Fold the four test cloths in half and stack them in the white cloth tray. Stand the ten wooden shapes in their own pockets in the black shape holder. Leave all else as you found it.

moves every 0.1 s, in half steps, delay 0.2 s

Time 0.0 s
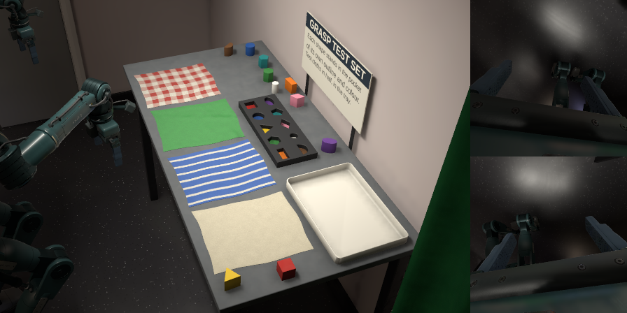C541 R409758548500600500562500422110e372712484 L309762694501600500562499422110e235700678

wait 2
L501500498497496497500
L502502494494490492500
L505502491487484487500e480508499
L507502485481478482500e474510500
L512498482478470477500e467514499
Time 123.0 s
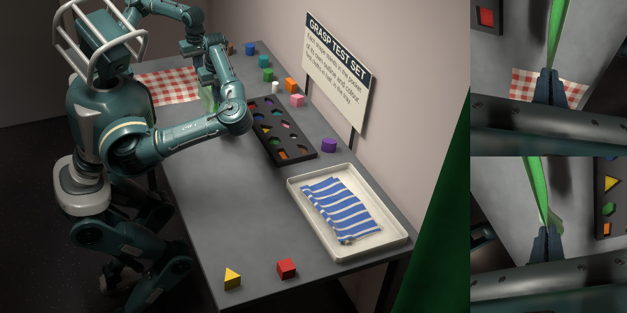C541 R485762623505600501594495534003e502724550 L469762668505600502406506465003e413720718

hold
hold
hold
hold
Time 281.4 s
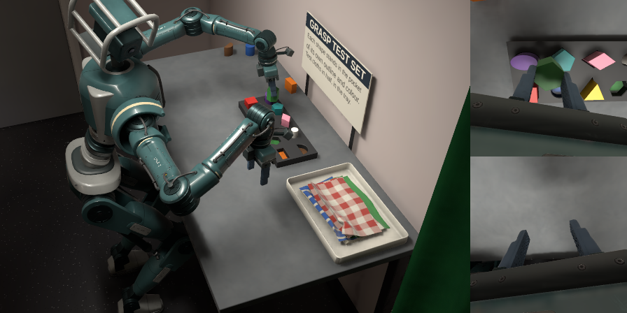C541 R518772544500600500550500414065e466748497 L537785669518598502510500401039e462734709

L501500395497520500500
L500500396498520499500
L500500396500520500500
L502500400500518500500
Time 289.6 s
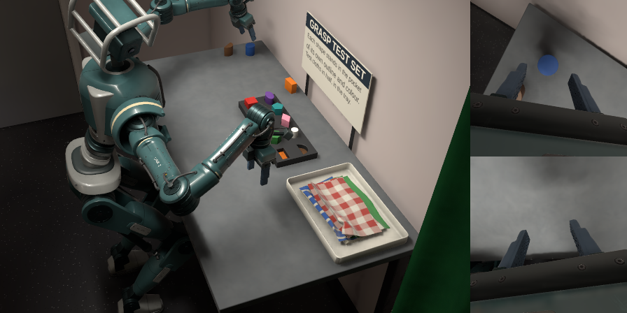C541 R518772544500600500550500414065e466748497 L516786781529593523561501421067e429740744

L502510501500500500497
L503520503498500499496e506502499
L506530505
L508534506
L506540505
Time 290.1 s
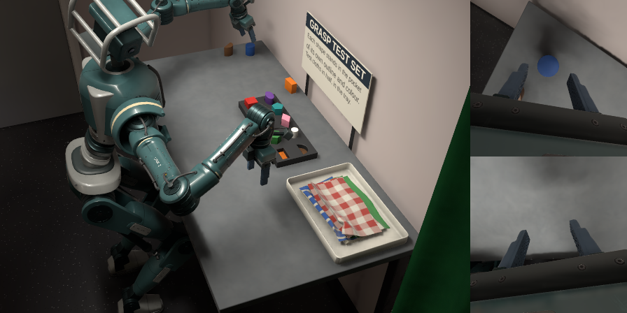C541 R518772544500600500550500414065e466748497 L517790782529593523561500421063e430741744

L506538505501500498497
L506534502
L503530503
L503526503
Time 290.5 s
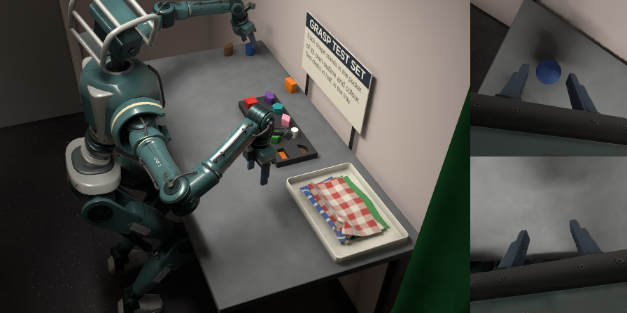C541 R518772544500600500550500414065e466748497 L518798783530593523561500421060e431745743

L503520503
L503512500
hold
hold
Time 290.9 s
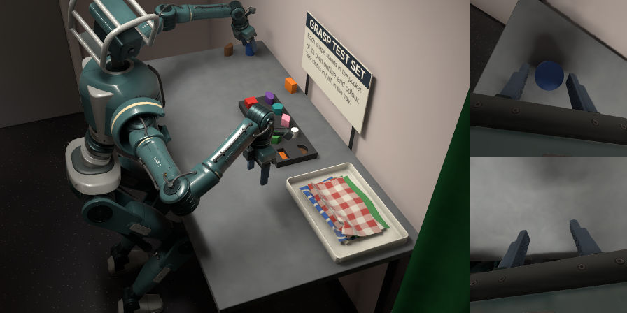C541 R518772544500600500550500414065e466748497 L519802783530593523561500421060e432747743

hold
L499500502500500500460
L499500502500500500460
L500500500500500500460
L500500500500500500460
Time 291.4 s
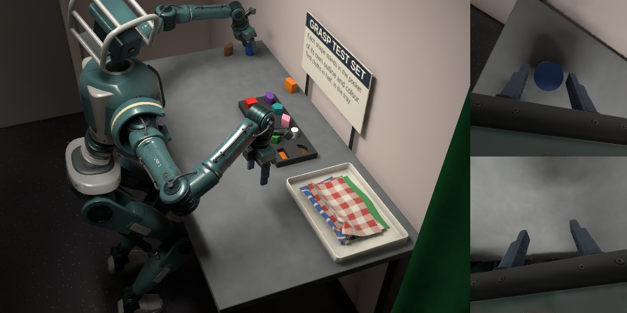C541 R518772544500600500550500414065e466748497 L519802783530593523561500421050e432747743

L500500500500500500490
L500500500500500500490
L500500500500500500490
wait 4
L500488500
L500474500
L500456500
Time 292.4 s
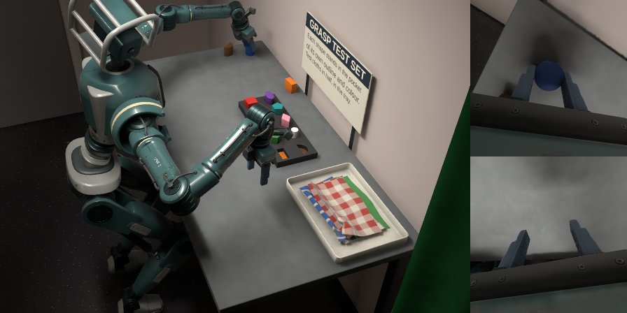C541 R518772544500600500550500414065e466748497 L519802783530593523561500421041e432747743

L501446498
L503438497
L502438488500502500500e500468497
L502450460500506500500e489470504
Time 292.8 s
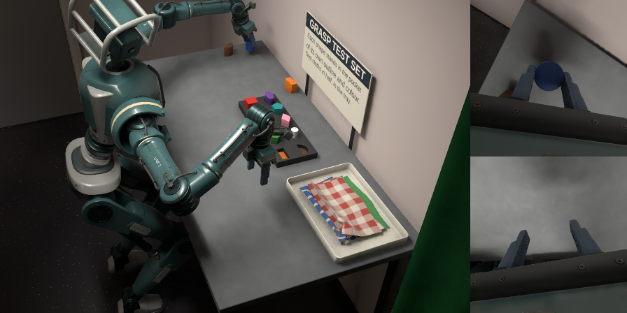C541 R518772544500600500550500414065e466748497 L519793783530593523561500421041e432743742

L503466427499512502500e476474507
L505482403499516502500
L505492390498518499500
L506498386498518499500
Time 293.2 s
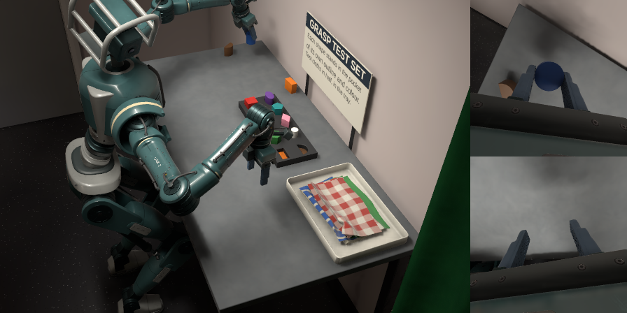C541 R518772544500600500550500414065e466748497 L519783773531593521557500418041e429737744

L505500387499518502500
L506500386499518502500e504488495
L506500386500518500500e508488494
L506498386498520499500e516486490
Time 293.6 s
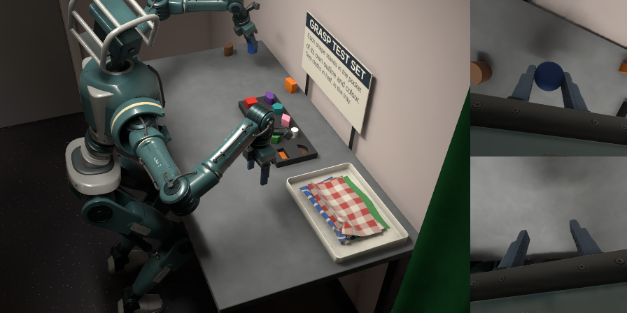C541 R518772544500600500550500414065e466748497 L520783749533593517546500411041e427736744

L506500386497520500500
L506500386499518502500
L504500384500518500500
L505500387500518500500
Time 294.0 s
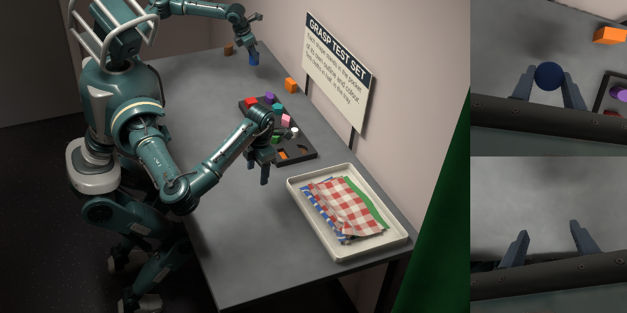C541 R518772544500600500550500414065e466748497 L521783725535593512533500406041e431734741

L505498387499520502500e540488471
L505498387499520502500e541484466
L503500386498518499500e542488465
L504500384498518499500e546492460
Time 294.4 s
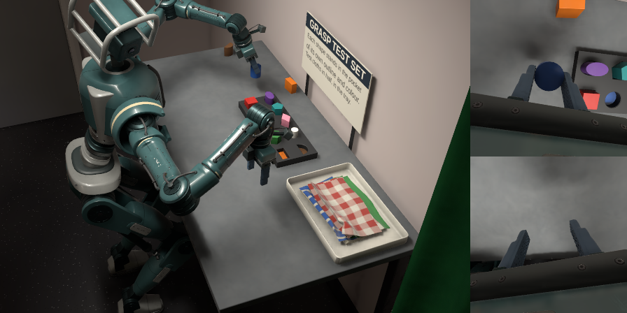C541 R518772544500600500550500414065e466748497 L522783702536593508520500402041e439732736

L505500387500518500500e547492456
L505498387500518500500e545490452
L505500390498518499500e545494449
L505510406497516500500e539498452
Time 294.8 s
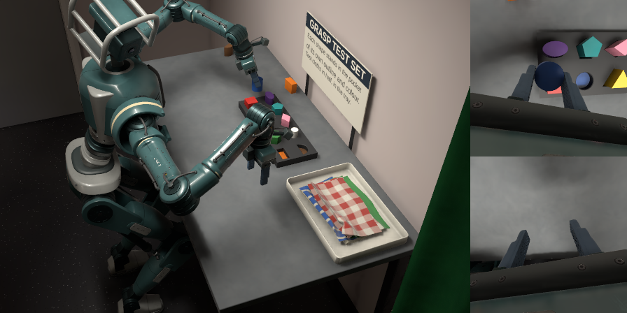C541 R518772544500600500550500414065e466748497 L523783681537593504509500400041e446730729

L503524424499512502500e533506460
L500536456500508500500
L500540482
L500538497
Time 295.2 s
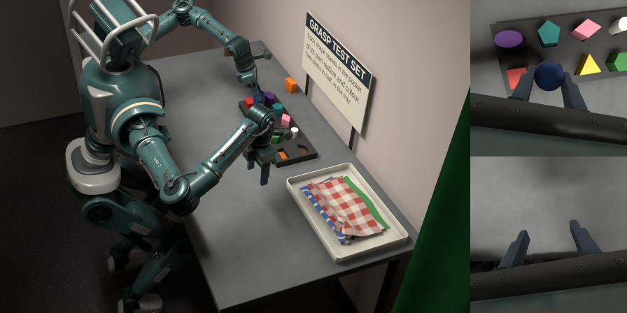C541 R518772544500600500550500414065e466748497 L524786660537593499497500400041e456731718

L500530500
L499518502
hold
hold
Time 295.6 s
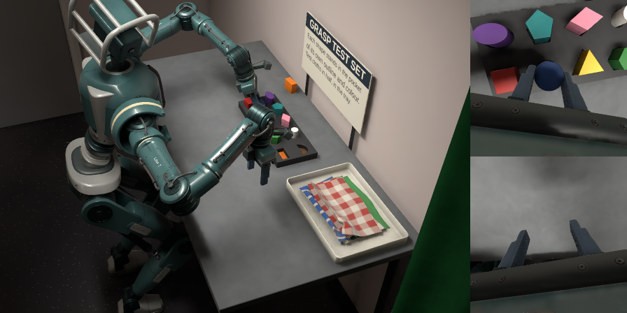C541 R518772544500600500550500414065e466748497 L524794659537593498496500400041e457734718

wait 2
L501502498
L503506497
L503508497
L501506498
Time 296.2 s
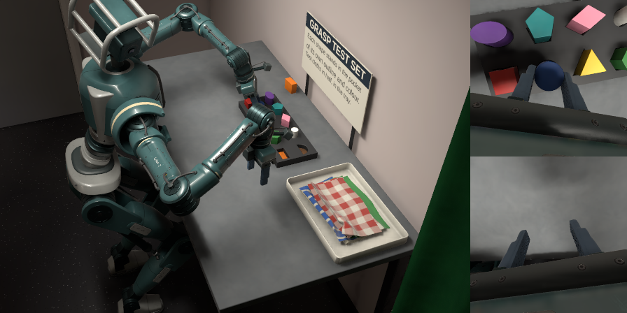C541 R518772544500600500550500414065e466748497 L524794659537593498496500400041e457734718

L500504500
L500506500
L500506500
L500506500
